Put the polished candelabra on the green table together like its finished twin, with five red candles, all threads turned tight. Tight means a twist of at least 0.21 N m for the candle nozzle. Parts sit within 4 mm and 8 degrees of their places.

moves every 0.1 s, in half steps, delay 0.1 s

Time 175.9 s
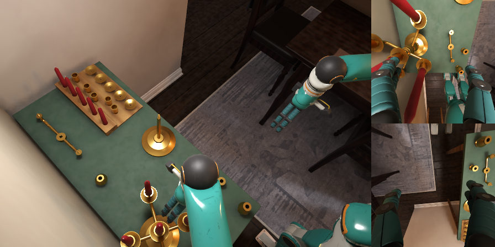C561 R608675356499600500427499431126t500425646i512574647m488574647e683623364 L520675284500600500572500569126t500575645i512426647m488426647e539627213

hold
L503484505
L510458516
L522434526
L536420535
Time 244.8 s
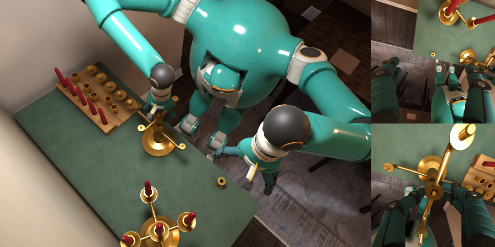C561 R498697359497600500407498536029t500477645i512523646m488523646e450612408 L551643294500600500414500552126t500575645i512426647m488426647e616618307

R500542500
R500528500
R500520500
R500516500
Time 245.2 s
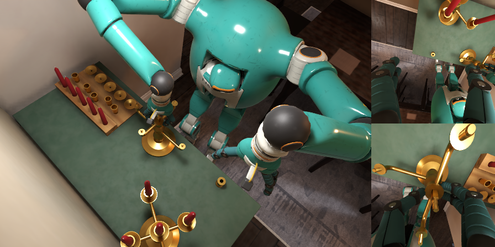C561 R498706359497600500407497536029t500477645i512523646m488523646e450615406 L551643294500600500414500552126t500575645i512426647m488426647e616618307

R500508500
hold
hold
R500500500t500510497i500492498m500490497
Rt500499500i500499500m500499500
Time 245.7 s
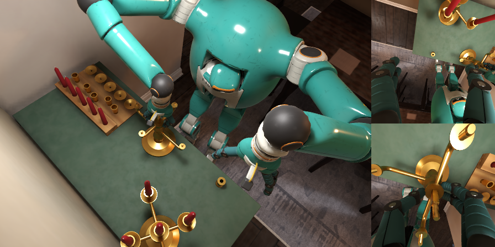C561 R498708359497600500407498536029t500477645i512524646m488523646e450616405 L551643294500600500414500552126t500575645i512426647m488426647e616618307

Rt500499500i500501500m500502500
Rt500498500i500503500m500503500
Rt500497500i500504500m500504500
Rt500493500i500507500m500507500
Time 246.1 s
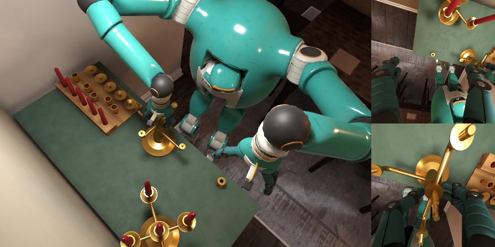C561 R498708359497600500407498536035t500475645i512526647m488526647e450616405 L551643294500600500414500552126t500575645i512426647m488426647e616618307

Rt500493500i500505500m500505500
hold
hold
hold
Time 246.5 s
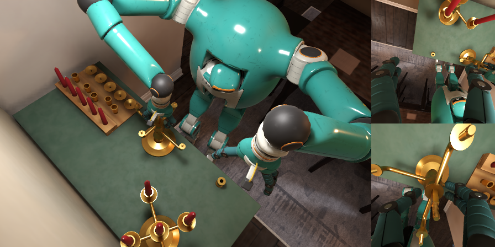C561 R498708359497600500407498536047t500467645i512532647m488532647e450616405 L551643294500600500414500552126t500575645i512426647m488426647e616618307

R500486500
R502464501
R503440500
R504420498
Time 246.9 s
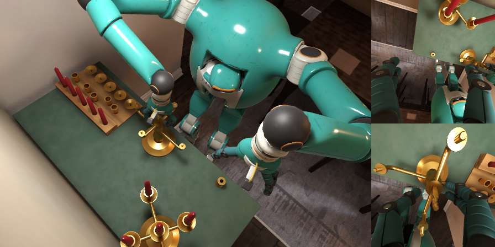C561 R498701359497600500407498536047t500467645i512532647m488532647e450613408 L551643294500600500414500552126t500575645i512426647m488426647e616618307

R511418493500504500500e516456516
R523430488500506500500
R539456481500508500500
R556486471500512500500
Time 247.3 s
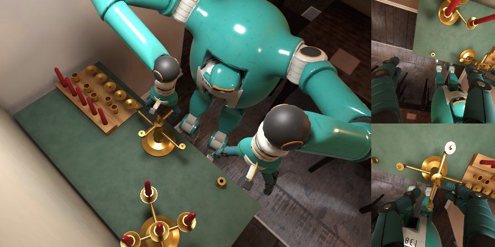C561 R503686357497600500408498540047t500467645i512532647m488532647e454605408 L551643294500600500414500552126t500575645i512426647m488426647e616618307

R569514461500516500500
R574536455500518500500
R574548455500518500500e561516424
R573554457500516500500e566520427
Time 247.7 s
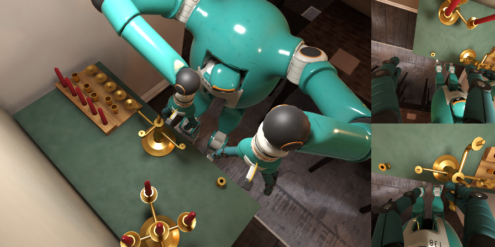C561 R517691349497600501413498550047t500467645i512532647m488532647e463606397 L551643294500600500414500552126t500575645i512426647m488426647e616618307

R571554455498516499500e565530432
R570558454498516499500e565536437
R570560454498516499500
R568558453497516500500
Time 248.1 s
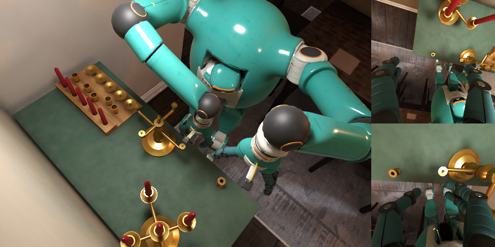C561 R535705338498600501421498561047t500467645i512532647m488532647e481615378 L551643294500600500414500552126t500575645i512426647m488426647e616618308

R567560452497516500500
R565560450498516499500
R562560450498516499500
R561562449497516497500
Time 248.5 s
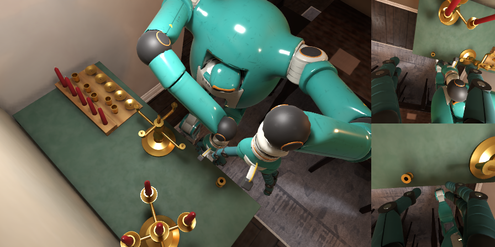C561 R549718327498600501429498571047t500467645i512532647m488532647e497627368 L551643294500600500414500552126t500575645i512426647m488426647e616618308

R559564448496518499500
R555566450497518500500
R546560455498516499500
R531550466497514497500
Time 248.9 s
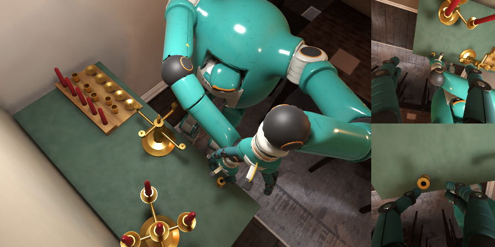C561 R561732317499600501439499579047t500467645i512532647m488532647e513643365 L551643294500600500414500552126t500575645i512426647m488426647e616618308

R515532479496510499500
hold
R500502497
R498500499500500500500
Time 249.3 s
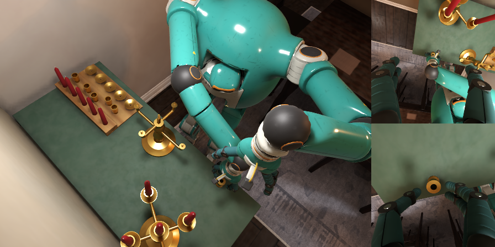C561 R563736314500600499443500582047t500467645i512532647m488532647e517648365 L551643294500600500414500552126t500575645i512426647m488426647e616618308

hold
hold
R503520500
R503540500
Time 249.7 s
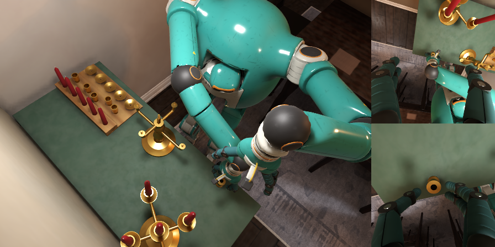C561 R563738314500600500443500582047t500467645i512532647m488532647e517649365 L551643294500600500414500552126t500575645i512426647m488426647e616618308

R503546500
R501540498
R500524500
hold
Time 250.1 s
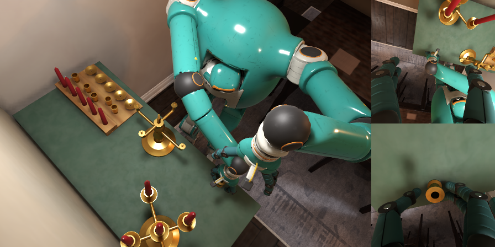C561 R564746314500600500443500582047t500467645i512532647m488532647e520656365 L551643294500600500414500552126t500575645i512426647m488426647e616618307

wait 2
Rt500504500i500496500m500495500
Rt500505500i500495500
Ri500495500m500495500
Rt500505500i500495500m500494500
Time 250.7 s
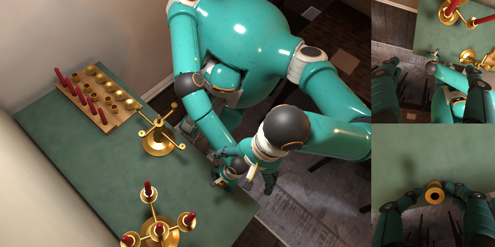C561 R564746314500600500443500582040t500471645i512528647m488528647e520655365 L551643294500600500414500552126t500575645i512426647m488426647e616618308

Rt500505500i500495500m500495500
Ri500495500m500494500
Rt500504500i500495500m500494500
Rt500504500i500495500m500494500
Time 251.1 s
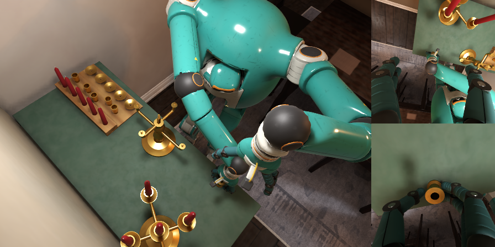C561 R564746314500600500443500582029t500476645i512522647m488521647e520655365 L551643294500600500414500552126t500575645i512426647m488426647e616618308

Rt500504500i500495500m500494500
Rt500504500i500495500m500494500
Rt500504500i500495500m500499500
Rt500504501i500495500
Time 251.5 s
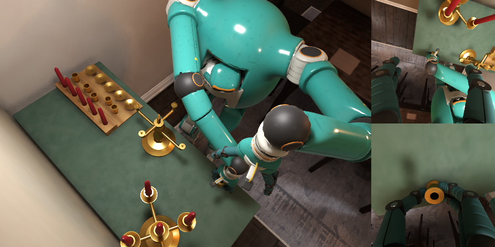C561 R564746314500600500443500582018t500481645i512517647m488515647e520655365 L551643294500600500414500552126t500575645i512426647m488426647e616618308

Rt500501500i500499499m500498499
Rt500504498i500496498m500494498
Rt500509496i500492497m500490497
Rt500510496i500491497
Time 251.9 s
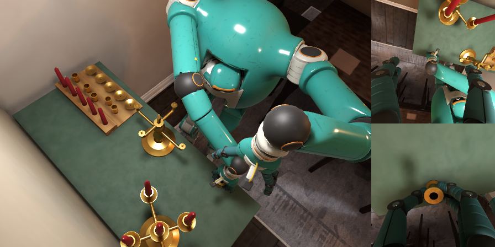C561 R564746314500600500443500582015t500482645i512515646m488514646e520655365 L551643294500600500414500552126t500575645i512426647m488426647e616618308

R500498500t500508497i500493498m500494498
R500484500i500494498
R500470500
R498466499
